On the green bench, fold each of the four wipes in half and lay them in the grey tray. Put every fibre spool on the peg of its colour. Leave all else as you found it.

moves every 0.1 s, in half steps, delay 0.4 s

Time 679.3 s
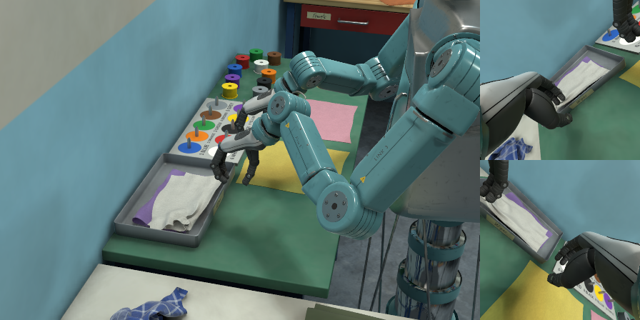C529 R517700634495600501403495524032t515523625i521571625m504571625e598673672 L505700587496600501597504476032t515477624i521430625m504429625e555673514

R543514554501502498500t500498500 L541514555497500496500t500502500
R543516554501502498500t500498500i500502500m500502500 L539514554496500498500t500502500i500498500m500498500
R542516553 L542516555498502499500
R541516555504502497500t500498500i500502500m500502500 L541516555498502499500t500502500i500498500m500498500e497490543
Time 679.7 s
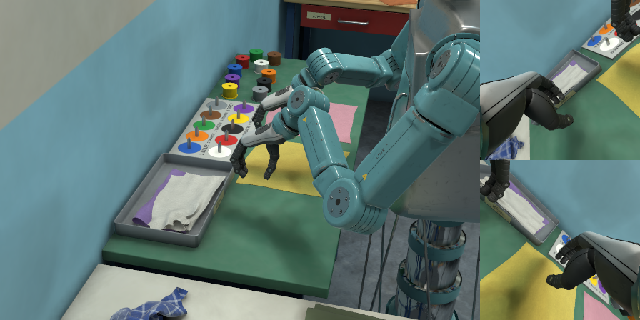C529 R528701643497600501403497525039t515520625i521574625m504574625e610670682 L516702597496600500597504475038t515480624i521426625m504426625e559675522

R542516553 L541516555e480478542
R537514548t500498500i500501500m500502500 L534512549498500499500t500502500i500498500m500498500e479476541
R533512542501500498500i500501500m500501500 L532510544e485478537
R526510534m500501500 L526510534e490482531
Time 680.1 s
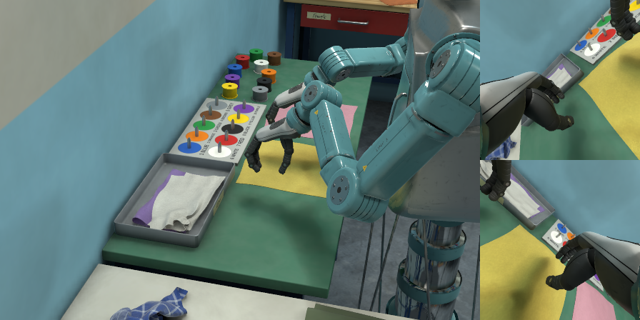C529 R538705655498600502403498525043t515518625i521576625m504576625e622663691 L525705609497600498597502475042t515482624i521424625m504424625e562675533

R519508526 L517508526500502500500t500501500e493486523
R512504517 L510504516e495492515
hold
R500500500501500498500 L502500501
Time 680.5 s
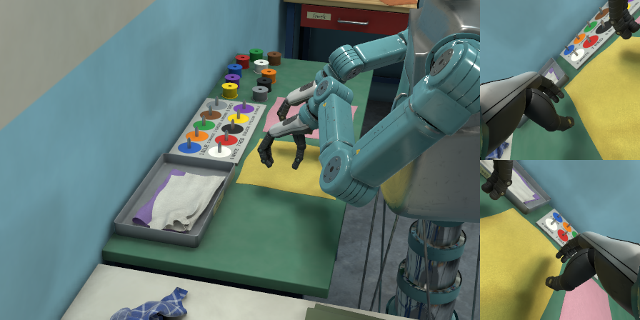C529 R546708665499600503403499526046t515516625i521577625m504578625e631653698 L533708619498600497597501474046t515484624i521422625m504422625e558671542

hold
hold
R502508501 L500506500
R503516504 L501514503498500499500e493494501
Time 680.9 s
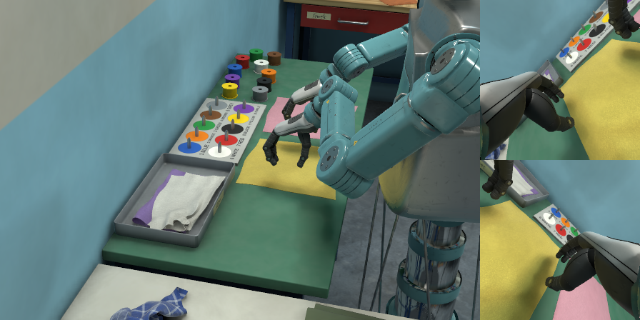C529 R548709669500600503403499526047t515516625i521578625m504578625e633648701 L536709623498600497596501474047t515484624i521422625m504422625e557669545

R503524504502502501500 L501522503e486488502
R501528503 L500526504e483486503
R501530503 L501530503e486488502
R501530503 L501530503501500498500e495494502
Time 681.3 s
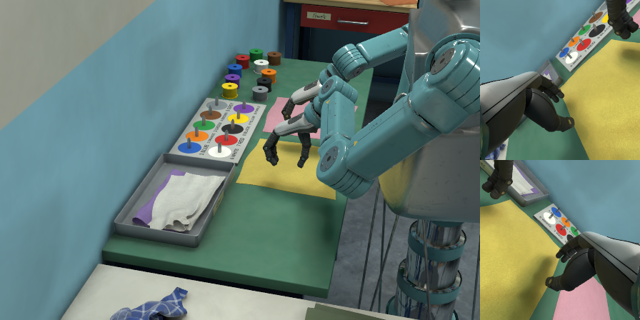C529 R548709669500600504403499526047t515516625i521578625m504578625e633649701 L536709623498600497596501473047t515484624i521422625m504422625e558669545

R501530503 L499528502
R501528503 L502528501
R501524503 L502524501
R502518501 L500518500
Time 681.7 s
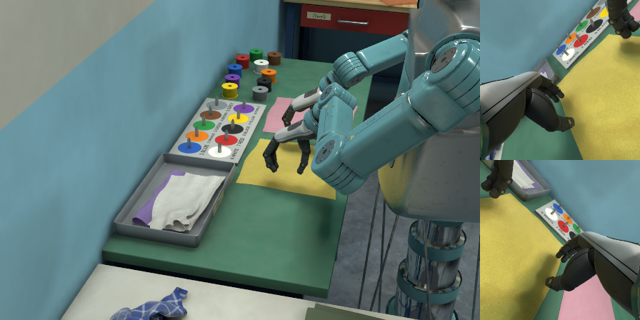C529 R549715670500600505404499527047t515516625i521578625m504578625e634651699 L536715624498600496596501473047t515484624i521422625m504422625e555666546

R500510500 L500510500
L500504500
hold
hold
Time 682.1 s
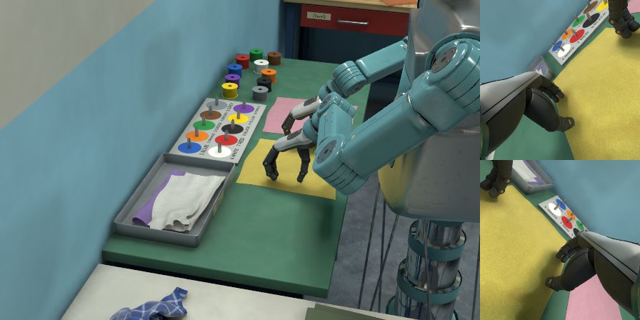C529 R549721671500600505404499527047t515516625i521578625m504578625e635654697 L536720624499600496596500473047t515484624i521422625m504422625e556667546

R500504500 L500504500
R500510500 L500512500
R500514500 L500516500
R500516500 L500516500
Rt501500500 L501516498
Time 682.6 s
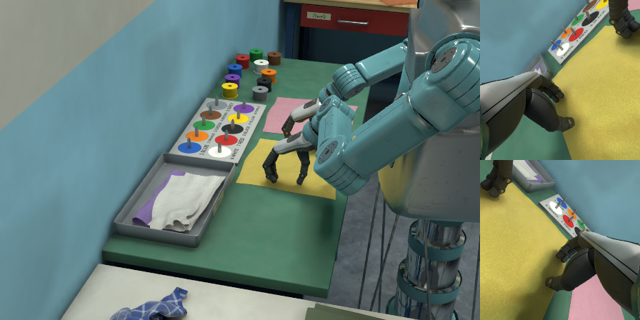C529 R549722671500600505404499527047t515516625i521578625m504578625e635655696 L536722624499600496596500473047t515484624i521422625m504422625e556667546

R503514504 L501514498
R503510504 L501512498
Rt503500500 L501510498
Lt501500500
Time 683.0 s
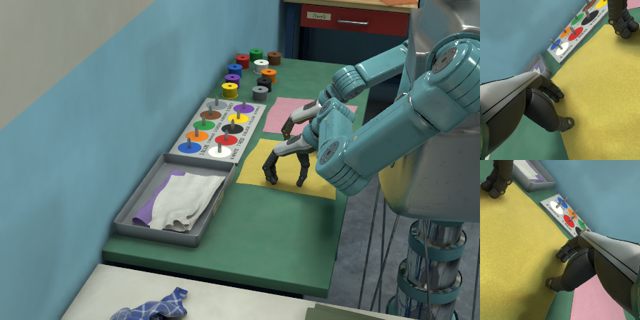C529 R549723670500600505404499527048t514515624i521578625m504578625e635655695 L536723624498600497596501473047t514484624i521422625m504422625e557667546

Ri500501500 L501508498
Lt502501501
Rt503501501
Li500499501
hold
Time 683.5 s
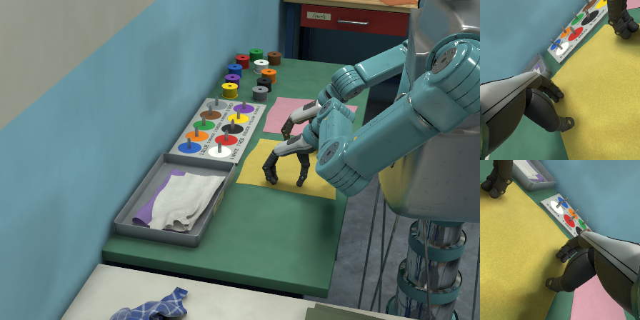C529 R549723670500600504404499527048t514515624i521578625m504578625e635655695 L536723624498600497596501473047t515484624i521422625m504422625e557668546

Rt503501500
Li500499500
R502510501500502500500t504501500
Rt501505500i500495500m500495500 Lt501495500i500506500m500505500
R502510501500500500500
Rm500495500 Lm500505500
Rt501500500i500495500m500495500 Lt500494499i500501499m500505500
Rm500495500 L501510498498500499500m500505500
Ri500495500m500494500 Lt500499500m500505500
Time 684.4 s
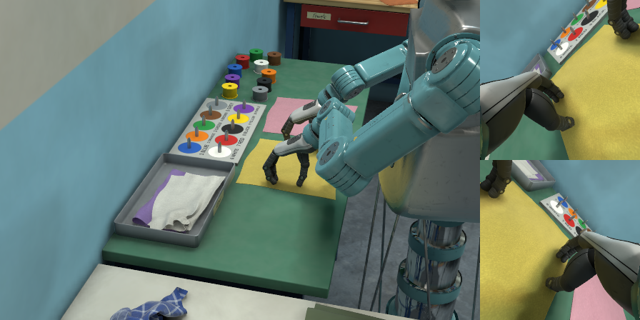C529 R549723670501600504404500527047t514515624i521578625m504577625e634655695 L536723624498600497596501473046t515484625i521422626m504423625e557668546

Ri500495500m500494500 Li501500500m500505500
Ri500495500m500494499 Lm500505500
Ri500495500m500499499 L499510497m500506500
Ri500494500 Lt501495499i500502500m500502499
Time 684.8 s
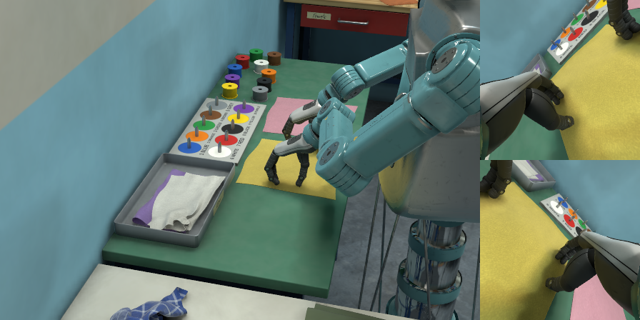C529 R549723670500600504404499527043t514515624i521573625m504572626e634655695 L536723624498600497596501473041t514482625i521422625m504430625e557668546

Rm500501500 Lt501487498i499507499m500504498
Rt501505500i500496499m500499500 Lt502481496i499511498m500506497
Rt501512499i499492498m500496499 Lt502482496i499512498
Rt502519497i499488496m500494498 Lt501488497i500512498m500504499
